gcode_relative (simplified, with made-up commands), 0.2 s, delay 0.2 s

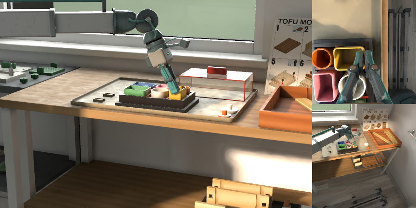R 451 -752 79, 0 -42 -91, -100 -1 0, 2. Base. Camera -1052 -1285 467, 90 36 -27, 37 -93 0

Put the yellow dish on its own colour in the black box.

G91 G1 X0.1 Y-0.1 Z-5.2 A0.0 B0.0 C0.0 S0.0
